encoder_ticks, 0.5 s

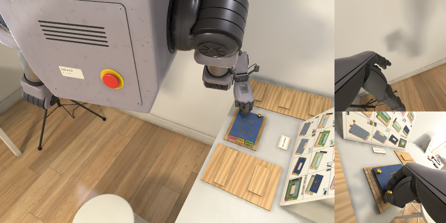R joints 31 0 36 -15 -101 157, 438 -339 781, 1 0 -100, -91 -43 0, 10, tips 15 35 124, 22 59 125, 5 60 125, -12 43 56, -28 40 51. L joints 0 21 100 19 -62 4, 487 386 893, 0 0 -100, -100 0 0, 96, tips 15 12 123, 26 -105 124, 5 -106 125, -16 -106 122, -40 -102 103. Torso joints 644. Base. Camera -405 -270 1619, 65 23 -73, 29 -96 -5
2405,2044,2457,1872,899,3832,10,15,35,124,22,59,125,5,60,125,-12,43,56,-28,40,51,2045,2288,3183,2264,1344,2094,96,15,12,123,26,-105,124,5,-106,125,-16,-106,122,-40,-102,103,644,0,0,2048

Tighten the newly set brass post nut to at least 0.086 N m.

2292,2011,2613,1697,955,3566,23,15,27,124,22,66,125,5,67,125,-12,41,60,-27,39,54,2045,2288,3184,2264,1344,2094,96,15,12,123,26,-105,124,5,-106,125,-16,-106,122,-40,-102,103,644,0,0,2048
